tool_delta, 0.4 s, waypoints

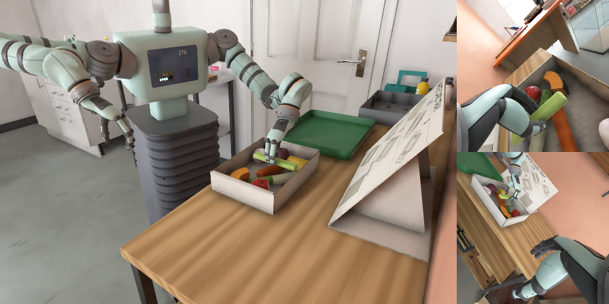R -279 277 625, 0 100 0, 89 0 -46, 65, tips 13 0 105, 18 77 106, 4 78 105. L 109 384 707, -5 100 3, 49 0 87, 19, tips 12 -22 104, 17 -53 105, 3 -54 105. Base. Camera 1315, -2 45 89, 100 4 0

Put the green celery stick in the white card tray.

R500500500500500500501t500500500i500500500m499500501 L497501525500500499486t501494499i500503499m500502500 B500500500
